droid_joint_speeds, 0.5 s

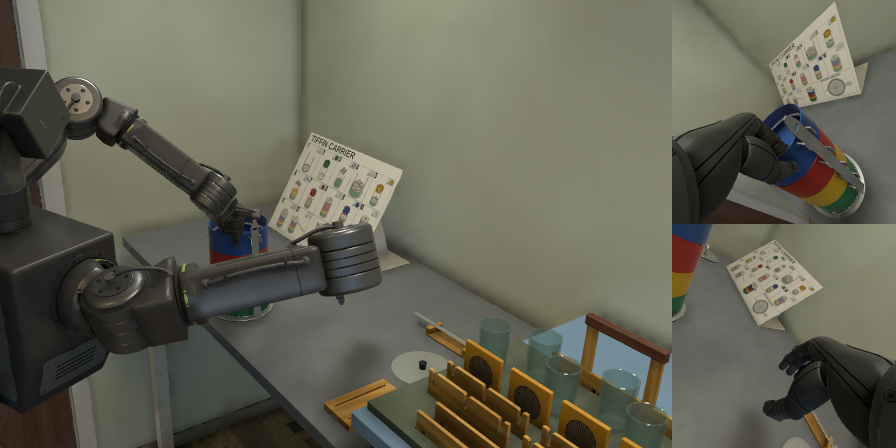R joints 109 50 -125 100 51 -33 65, 624 -220 131, 20 4 -98, 96 21 21, 44, tips 12 11 105, 18 67 106, 3 69 105, -10 68 102, -23 66 93. L joints 127 0 -133 95 79 -70 121, 579 29 197, 20 11 -97, -85 -47 -23, 1, tips 14 -30 105, 17 -44 106, 6 -43 105, -11 -45 103, -23 -53 91. Torso joints 675. Base. Camera -497 -924 820, 77 51 -38, 55 -83 2

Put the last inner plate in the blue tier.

[0.00, 0.00, 0.00, 0.00, 0.00, 0.00, 0.00, 0.64, 0.000, 0.004, 0.000, 0.000, -0.004, 0.000, 0.000, -0.002, 0.000, 0.000, -0.011, 0.000, 0.000, -0.005, 0.000, 0.00, 0.00, 0.00, 0.00, 0.00, 0.00, 0.00, 0.69, 0.000, 0.019, 0.002, 0.000, -0.016, -0.003, -0.006, -0.026, 0.002, 0.000, -0.026, -0.001, -0.001, -0.011, 0.002, 0.000, 0.000, 0.000, 0.000]
